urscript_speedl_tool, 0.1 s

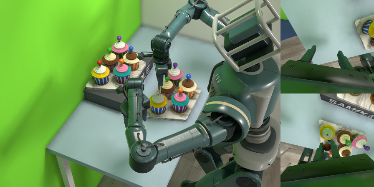R 68 1179 1222, 0 100 0, -8 0 100, 22. L -37 1214 1016, 0 100 -1, 82 0 57, 71. Base. Camera 1381, -1 72 70, 100 2 0

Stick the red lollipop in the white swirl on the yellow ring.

speedl(in_tool([0.009, 0.008, 0.031, 0.00, 0.08, 0.00]), a=5) # right
rq_move(211) # right
speedl(in_tool([0.000, 0.000, 0.000, 0.00, 0.00, 0.00]), a=5) # left
rq_move(90) # left
set_base([0.000, 0.000, 0.00])
